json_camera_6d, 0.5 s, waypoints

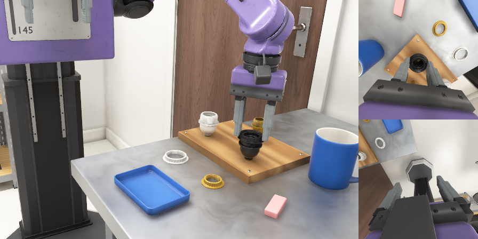R -229 -196 663, -4 93 35, -87 13 -47, 94. L 143 22 689, -5 94 35, -93 -17 32, 44. Camera 338, 4 -93 -35
{"right": {"position": [-0.229, -0.196, 0.663], "rotation": [0.484, 0.330, -0.810, -0.874, 0.135, -0.467], "gripper": 0.094}, "left": {"position": [0.143, 0.022, 0.689], "rotation": [-0.356, 0.309, -0.882, -0.933, -0.166, 0.319], "gripper": 0.044}}

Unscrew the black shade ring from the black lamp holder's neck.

{"right": {"position": [-0.229, -0.196, 0.663], "rotation": [0.484, 0.330, -0.811, -0.874, 0.135, -0.467], "gripper": 0.094}, "left": {"position": [0.144, 0.021, 0.688], "rotation": [0.239, 0.348, -0.906, -0.970, 0.042, -0.240], "gripper": 0.057}}
